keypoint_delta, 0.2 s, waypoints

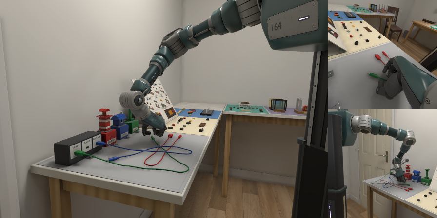R -43 254 889, -12 90 41, 96 0 28, 12, tips 17 28 106, 17 66 108, 6 44 74, -10 40 66, -21 39 59. Base. Camera 281, 0 15 99, 100 -1 0

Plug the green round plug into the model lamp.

R500505506t500500500i500500500m500499500r500500499l499500500
